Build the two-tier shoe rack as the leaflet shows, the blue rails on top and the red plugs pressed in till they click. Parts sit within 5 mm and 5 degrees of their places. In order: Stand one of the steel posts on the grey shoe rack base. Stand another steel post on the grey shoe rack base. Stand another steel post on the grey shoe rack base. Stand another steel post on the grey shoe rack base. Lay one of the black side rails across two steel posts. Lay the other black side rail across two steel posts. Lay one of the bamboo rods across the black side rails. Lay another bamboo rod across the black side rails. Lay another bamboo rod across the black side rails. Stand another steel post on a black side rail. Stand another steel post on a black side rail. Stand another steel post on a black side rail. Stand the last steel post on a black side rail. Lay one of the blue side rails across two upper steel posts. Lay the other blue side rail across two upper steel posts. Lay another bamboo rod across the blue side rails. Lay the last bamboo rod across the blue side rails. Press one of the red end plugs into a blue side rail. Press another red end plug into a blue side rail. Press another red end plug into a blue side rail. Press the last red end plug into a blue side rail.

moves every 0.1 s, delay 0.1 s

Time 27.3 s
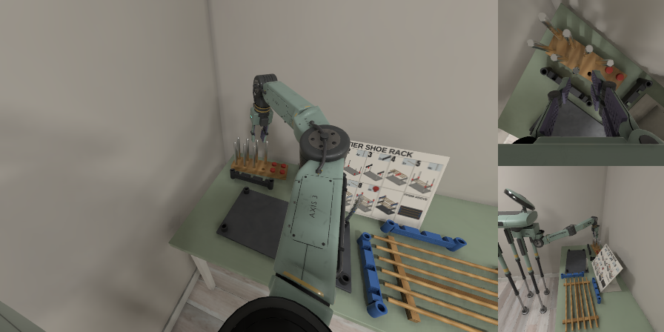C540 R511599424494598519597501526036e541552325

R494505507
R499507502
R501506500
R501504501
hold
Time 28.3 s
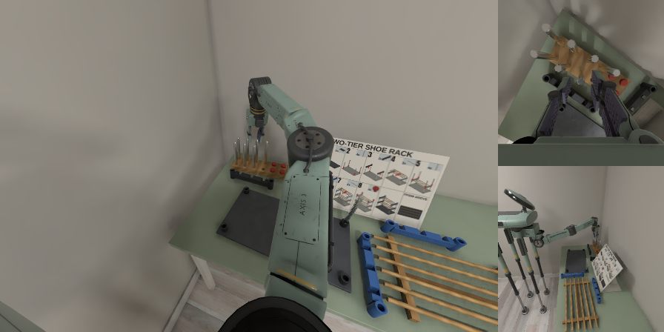C540 R508601427495598520597500525036e535555328

R500516500
R500527500
R500532500
R500530499
R500523500
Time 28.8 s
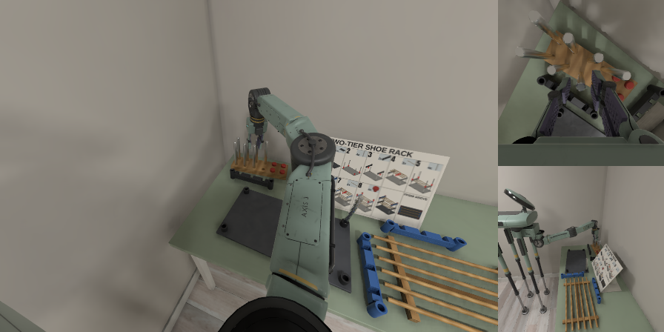C540 R508612427495598520597500525036e538559328

R500515500
hold
hold
hold
R500500500500500500464
hold
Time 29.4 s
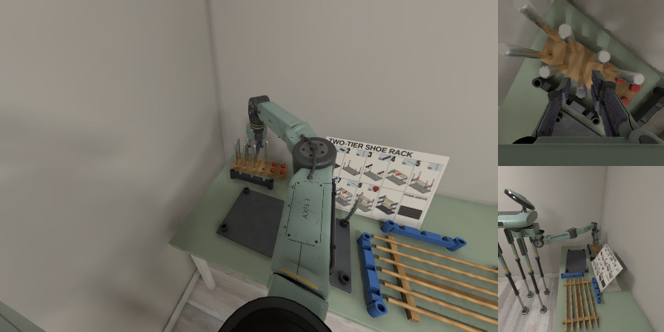C540 R508618427494598520597500525036e539561328

hold
hold
hold
hold
hold
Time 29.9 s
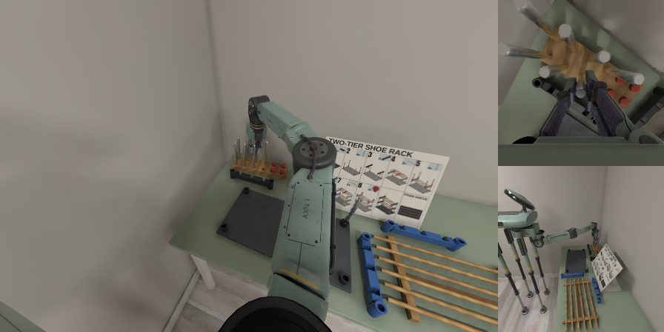C540 R508618427494598520597500525015e539561328

hold
hold
hold
R500488500
R501474498
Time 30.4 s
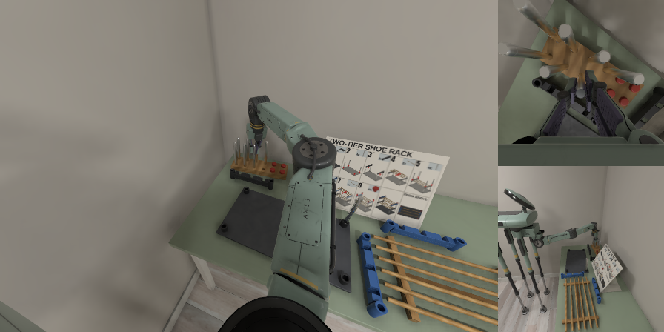C540 R508618427494598520597500525015e539562328

R505461491
R510458481500499500500
R517467468
R522480456499499500500
R525492449499499500500
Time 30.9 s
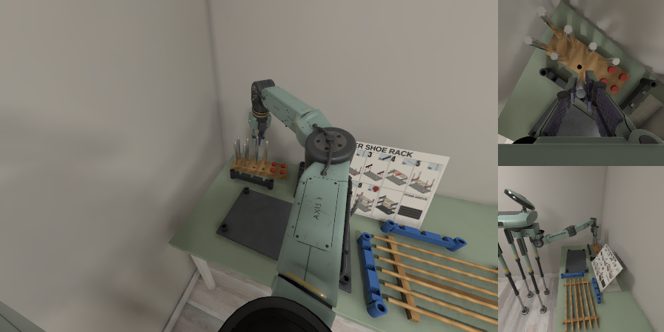C540 R512601419495598521597500526015e546552322

R525498449e549497462
R526501449499498501500
R526502449
R526502449498499500500e538509459
R525501449498499500500e535513459
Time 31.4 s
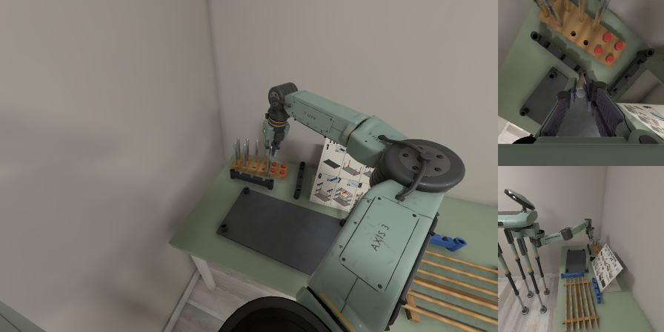C540 R524599395494598521596499528015e571548300

R526502448e532509455
R527501448499499500500
R526501449
R526502449499499501500
R526502448499498501500
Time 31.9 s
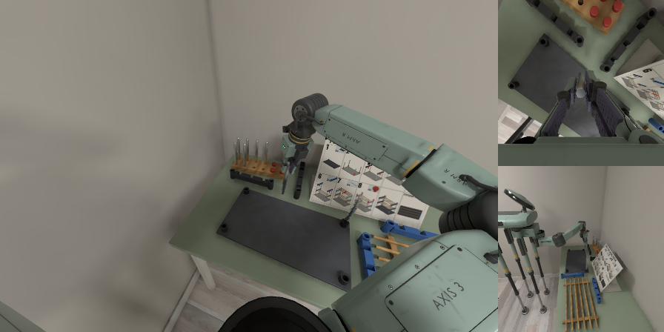C540 R538600366495598521596499529015e587551276

R526502448
R526502448
R526502448499499500500
R525501449
R526501449499499500500e498509440
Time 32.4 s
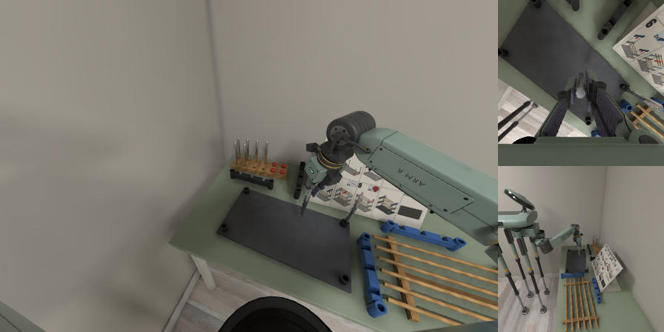C540 R551601340494598521595499531015e594555246

R526501449499499501500e493509439
R526502449499499501500
R526502450499499500500
R526501449499498500500
R525501450
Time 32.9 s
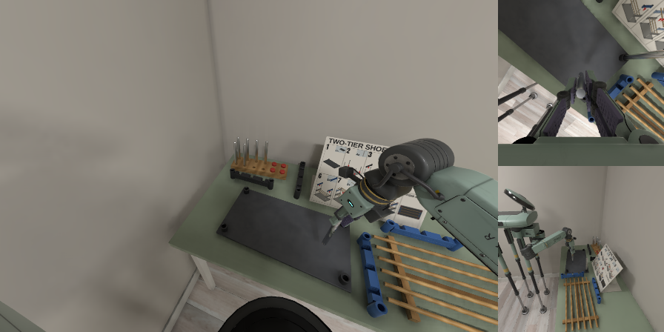C540 R565601313493598520595500533015e590562215

R523502454
R518503464
R513503475500499500500
R507505487
R503506495
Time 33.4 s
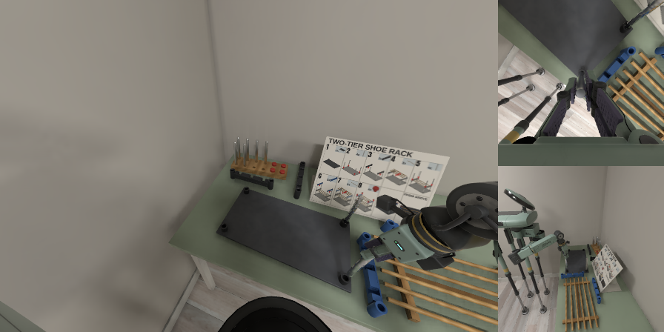C540 R575602293493598520594500534015e581571195

R500506500
R500504501
R500502500
hold
hold
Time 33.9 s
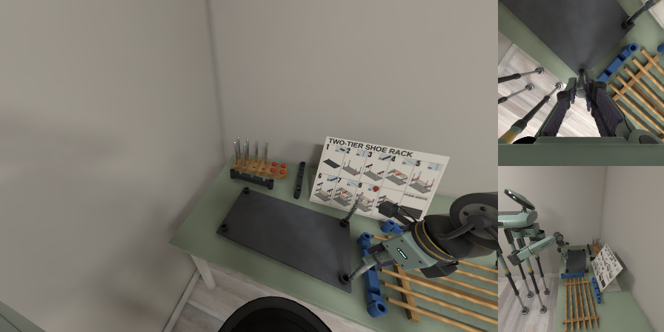C540 R575605291493598520594500535015e580572193

hold
R499505505
R497509509
R497512508
R499514503
R500515500
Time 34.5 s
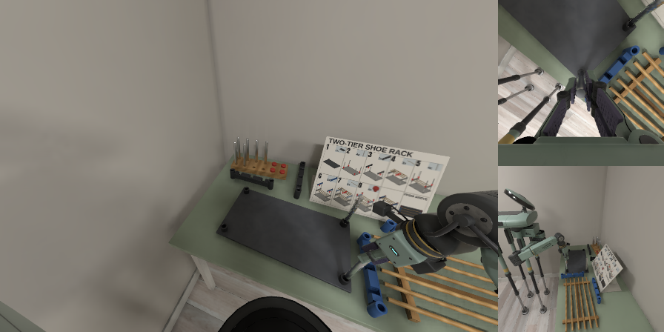C540 R575608294493598519594500535015e581573195

R500514499
R500514500
R500514500
R500509500
hold
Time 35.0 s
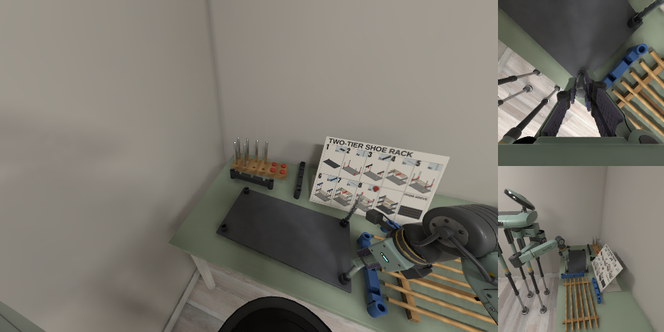C540 R575616294493598520594500535015e581578194

hold
R500501500499500500521
hold
R500501500500500500500
hold
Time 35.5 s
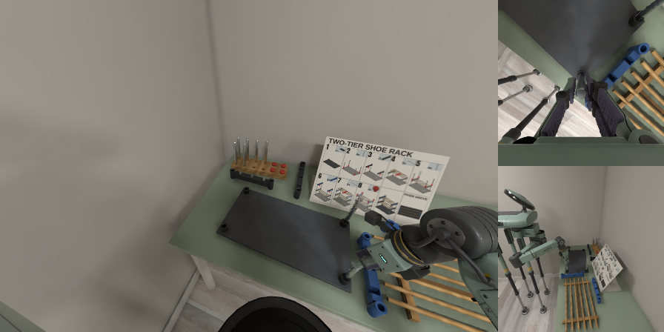C540 R575616294493598519594500535021e581578194

hold
hold
R500498500
R500488500
R499477501
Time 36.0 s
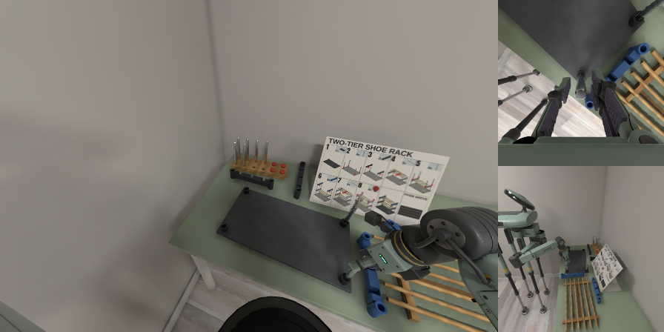C540 R575616294493598520594500535036e581578194

R497467506
R493464513
R484473527501500501500
R476484540
R473493547501500501500
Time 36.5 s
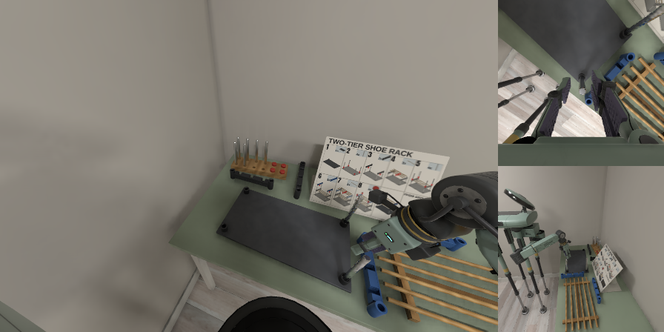C540 R571601300493598520594500534036e584568201

R471497549
R472499548502501500500
R472500548503501501500
R472500549
R472500548
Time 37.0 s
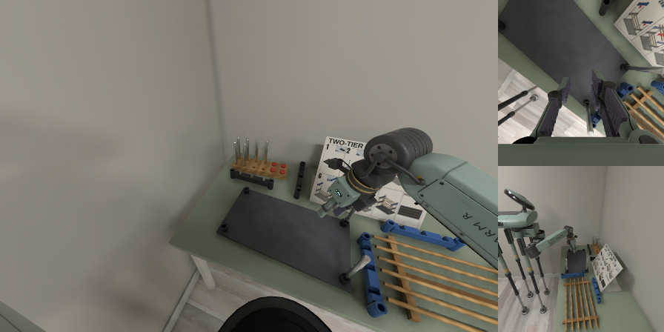C540 R557599325492597522594500534036e593558228

R472499547502500500500
R472499548503500500500
R472499549503501501500
R472500548
R472500549502500500500
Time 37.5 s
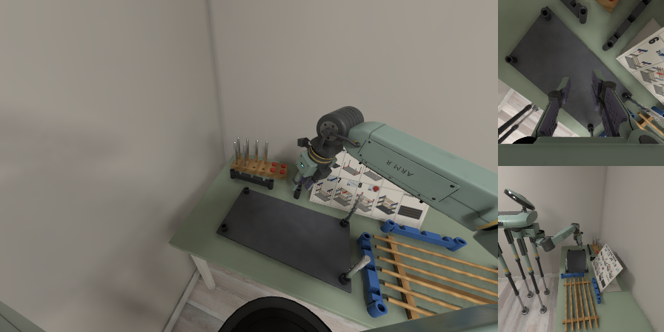C540 R542599349491597524594500533036e592551256

R472500549502500500500
R473500548503501501500
R473499549
R473499548
R471500549502500500500
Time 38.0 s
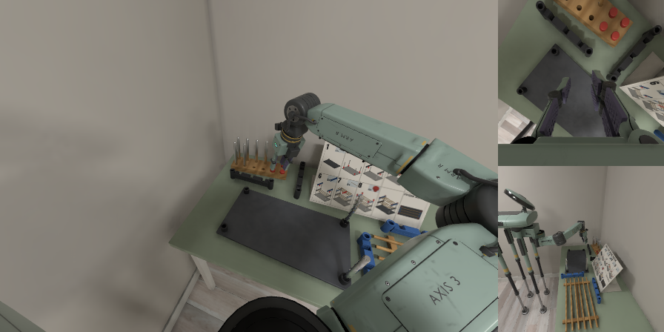C540 R528598375490596526595501533036e583549283

R472501549503500500500
R473500549
R473500549503501500500
R472500549
R472500550503501501500
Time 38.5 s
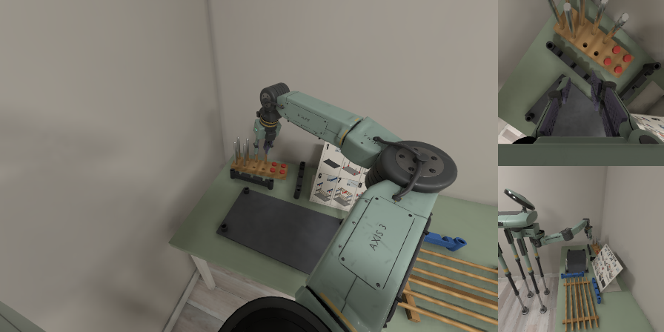C540 R514598397490595528594500533036e567550306

R473500548
R475501546
R477501542502500500500
R482502533
R488503524
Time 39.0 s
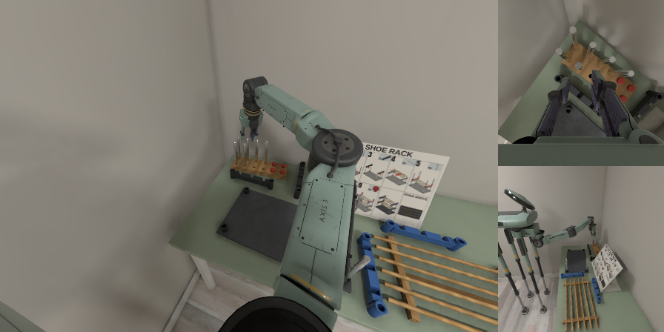C540 R499598424489595530595501532036e544554324

R495506513
R500507505
R502506501
R501505500
R500504500501500500500
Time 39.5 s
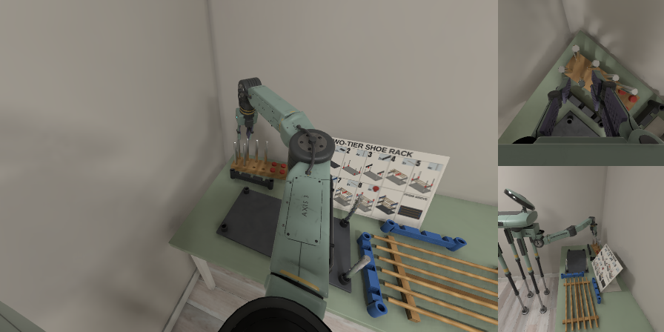C540 R495600430489594531595501532036e536556328

hold
hold
hold
R501513501
R501526501
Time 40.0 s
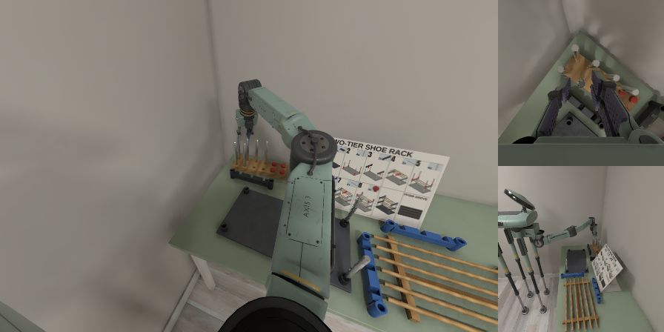C540 R495601430489594532595500532036e537557328

R501535501
R500533500
R500526500
R500517500
R500509500
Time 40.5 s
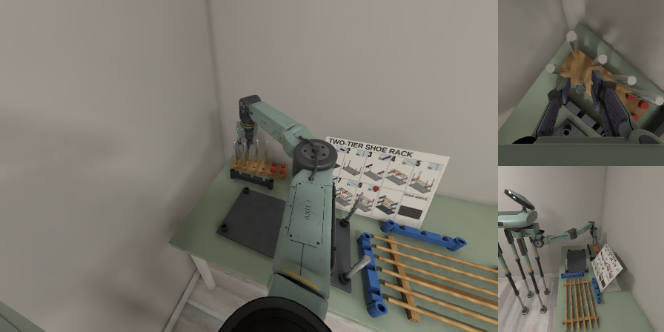C540 R495614430489594532595500532036e540563328

hold
hold
R500500499500500500464
hold
R500500500
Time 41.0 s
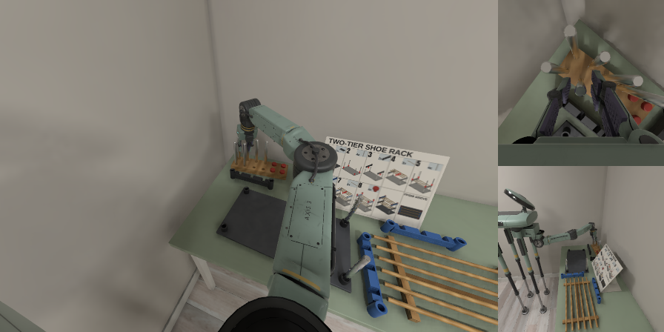C540 R496618430489594532595500532033e540564328

hold
hold
hold
hold
hold
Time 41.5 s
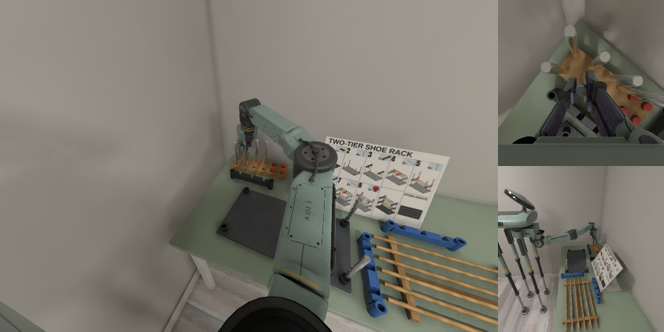C540 R496618430489594532595500532015e540564328

hold
hold
R500490500
R500478499
R500465494500499500500
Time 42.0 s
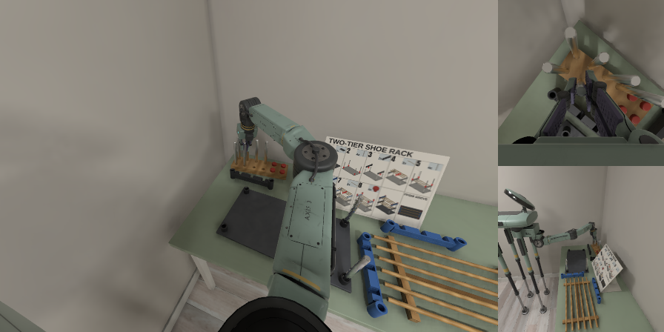C540 R496615430489594532595500532014e540564328

R501461486500497500500
R503467472500496500500
R505479459500495500500
R505491451499495500500
R505498449499495500500
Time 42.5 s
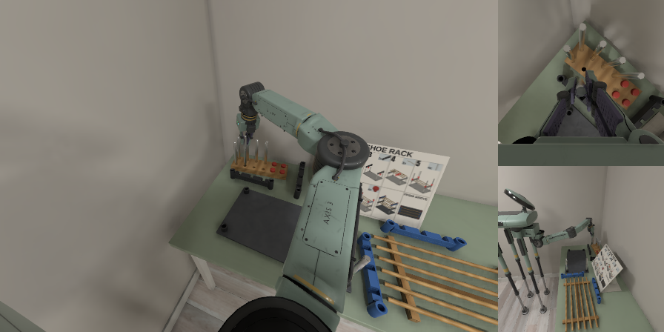C540 R497600417487594533593499537014e549554322

R504502448499495500500
R505504449499495500500
R504504452498495501500
R504504457498496501500
R503504466499497500500
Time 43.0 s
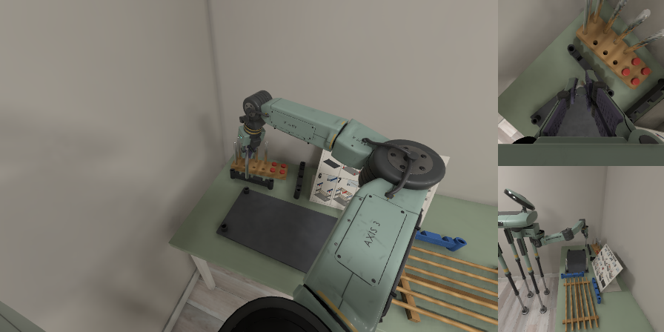C540 R499601391485594531589500545014e567550306

R502505476499497500500
R501506488
R501506496
R500506500
R499505500
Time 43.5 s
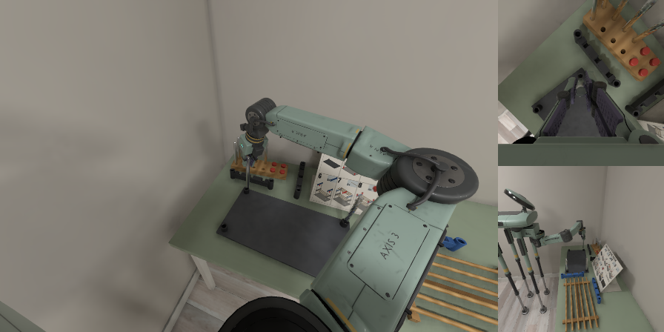C540 R500604383484594530588500548014e573550300

hold
hold
hold
R496504505
R493509510
R494513508
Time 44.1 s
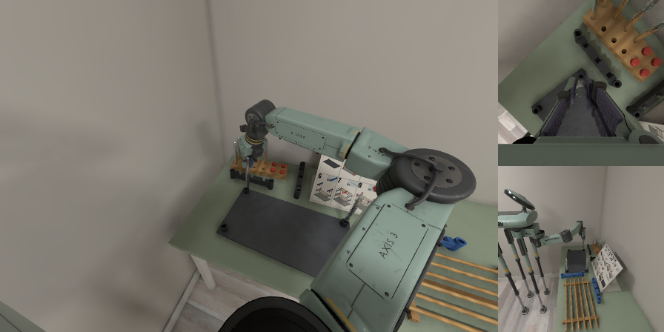C540 R499605384483594530588500548014e572551301

R498514503
R500514500
R500514500
R499515500
R499514500
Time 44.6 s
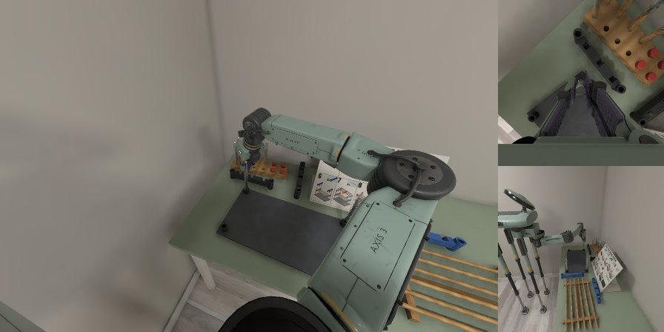C540 R497612386484594530588500548014e571554304

R500508499
R500503499
hold
hold
R500501500499500500521
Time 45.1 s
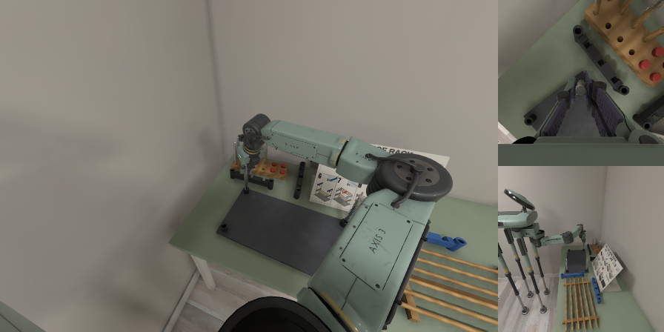C540 R497616386484594530588500548014e572556304

hold
hold
hold
hold
hold
